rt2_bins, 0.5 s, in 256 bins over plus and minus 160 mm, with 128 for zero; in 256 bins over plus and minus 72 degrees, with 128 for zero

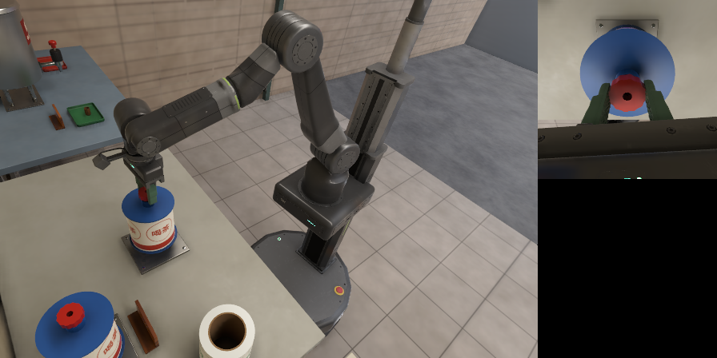R 593 -214 223, 0 0 -100, -4 -100 0, 40. Base. Camera 858 360 855, -59 -44 -67, -69 71 14

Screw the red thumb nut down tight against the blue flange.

0 129 128 128 128 128 130 135 128 128 128
